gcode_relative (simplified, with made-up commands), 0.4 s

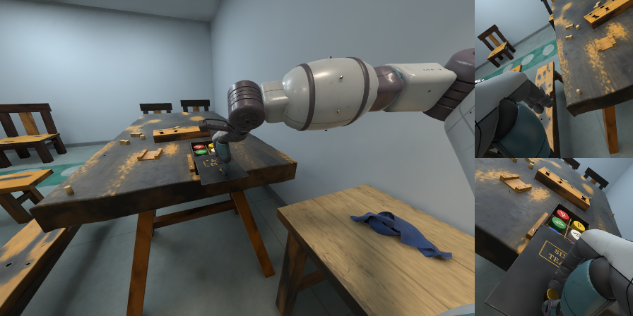R 668 -283 1072, 6 -1 -100, 97 -22 6, 6, tips 22 39 153, 24 74 154, 9 55 79. L 648 251 1286, 0 0 -100, -100 0 0, 119, tips 21 14 152, 30 -130 154, 6 -130 154. Base. Head -34 24. Camera 238 -52 1325, 76 -51 -41, -56 -83 0

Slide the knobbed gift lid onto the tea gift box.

T1 G91 G1 X54.5 Y-13.4 Z-1.0 A0.0 B0.0 C0.0 S0.0
